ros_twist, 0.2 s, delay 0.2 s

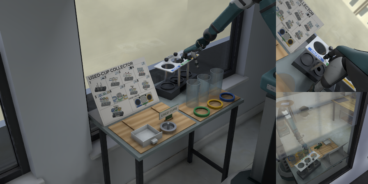R 137 -556 248, 0 0 -100, 11 -99 0, 72, tips 15 -12 123, 15 106 124, 6 43 74. Base. Camera 1557 540 1077, -58 -64 -50, -73 68 -3

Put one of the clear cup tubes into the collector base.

twist: {linear: {x: 0.062, y: 0.118, z: -0.058}, angular: {x: 0.03, y: -0.01, z: 0.20}}
gripper: {position: 0.071}
thumb: {thumb_x: 0.000, thumb_y: 0.000, thumb_z: 0.000}
index: {index_x: 0.000, index_y: 0.000, index_z: 0.000}
middle: {middle_x: 0.000, middle_y: 0.000, middle_z: 0.000}
cmd_vel: {linear: {x: 0.000, y: 0.000}, angular: {z: 0.00}}
